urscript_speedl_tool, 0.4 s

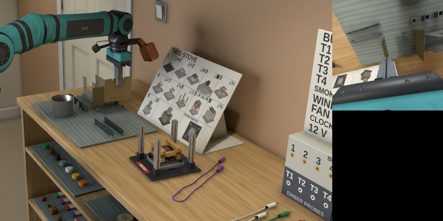R -153 639 1913, 0 100 1, -53 -1 85, 2. Base. Camera 795, 2 36 93, 100 -4 0

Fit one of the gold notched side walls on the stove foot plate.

speedl(in_tool([0.021, -0.225, -0.070, -0.01, -0.02, 0.07]), a=5)
rq_move(255)
set_base([0.000, 0.000, 0.000])
